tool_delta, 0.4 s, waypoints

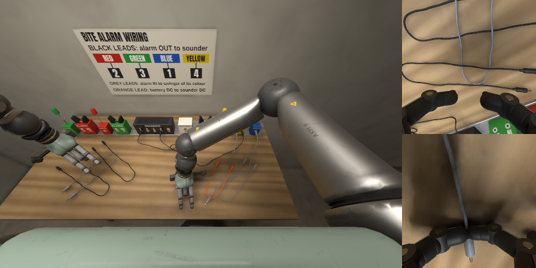R -86 657 195, -15 98 -11, 28 -6 -96, 0, tips 0 -11 128, 23 93 136, 0 6 130, -23 82 143. L -518 533 298, 13 99 8, -77 5 64, 24, tips 0 22 129, 23 -101 131, 0 -20 131, -23 -102 130. Base. Head 0 52. Camera 660, 0 79 62, 100 0 0

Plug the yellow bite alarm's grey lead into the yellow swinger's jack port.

R491495430501500500500t500510494i500488507m500483489r500496502 L499500500500500500499t500501501i500497497m500500500r500499499 B500500500 E499500
